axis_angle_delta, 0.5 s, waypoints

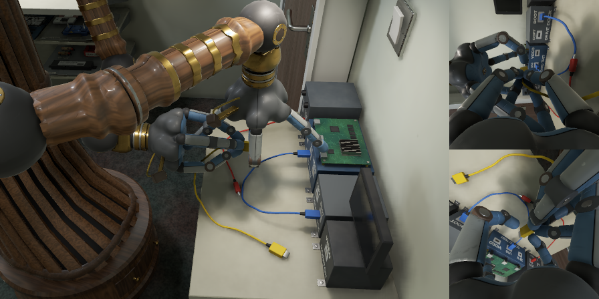R 704 -81 102, 1 0 -100, -27 96 0, 32, tips 0 -26 163, 139 0 163, 0 26 163, -145 0 158. L 665 -90 114, 96 28 -9, 14 -70 -71, 3, tips 0 10 179, 13 0 180, -1 -12 181, -8 0 179. Camera 832 -670 679, -22 69 -69, 95 31 0

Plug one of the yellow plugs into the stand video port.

right position: 1.4 0.5 3.5; rotation: -0.99 -0.08 0.14 0.4; gripper: 3.3; thumb: 0.0 0.0 0.0; index: 1.0 0.0 -1.0; middle: 0.0 0.0 0.0; ring: 0.0 0.0 0.0
left position: 0.1 0.0 0.0; rotation: 0.27 -0.96 0.09 0.2; gripper: 0.0; thumb: 0.0 -1.1 -0.6; index: -1.5 0.0 -0.8; middle: 0.1 2.0 -1.2; ring: 1.6 0.0 -1.0
